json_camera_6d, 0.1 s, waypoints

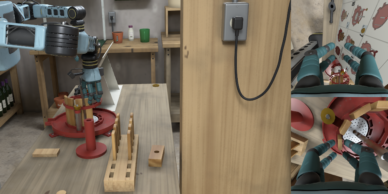R -215 7 1370, 1 93 36, -49 -31 81, 19, tips 19 -17 131, 19 18 131, -19 16 131, -19 -15 131. L -325 -197 1701, 3 94 33, 99 -8 15, 21, tips 18 19 131, 19 -18 131, -19 -19 131, -19 19 131. Base. Camera 596, -3 -94 -33
{"right": {"position": [-0.215, 0.007, 1.370], "rotation": [-0.870, 0.182, -0.458, -0.493, -0.308, 0.814], "gripper": 0.019, "thumb": [0.019, -0.017, 0.131], "index": [0.019, 0.018, 0.131], "middle": [-0.019, 0.016, 0.131], "ring": [-0.019, -0.015, 0.131]}, "left": {"position": [-0.325, -0.197, 1.701], "rotation": [-0.169, -0.320, 0.932, 0.985, -0.082, 0.151], "gripper": 0.021, "thumb": [0.018, 0.019, 0.131], "index": [0.019, -0.018, 0.131], "middle": [-0.019, -0.019, 0.131], "ring": [-0.019, 0.019, 0.131]}, "base": [0.000, 0.000, 0.000]}

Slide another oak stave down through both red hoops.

{"right": {"position": [-0.209, -0.020, 1.345], "rotation": [-0.911, 0.156, -0.381, -0.411, -0.324, 0.852], "gripper": 0.020, "thumb": [0.019, -0.017, 0.131], "index": [0.019, 0.019, 0.131], "middle": [-0.019, 0.017, 0.131], "ring": [-0.019, -0.017, 0.131]}, "left": {"position": [-0.325, -0.197, 1.700], "rotation": [-0.177, -0.321, 0.930, 0.984, -0.083, 0.158], "gripper": 0.021, "thumb": [0.018, 0.019, 0.131], "index": [0.019, -0.019, 0.131], "middle": [-0.019, -0.019, 0.131], "ring": [-0.019, 0.020, 0.131]}, "base": [0.000, 0.000, 0.000]}
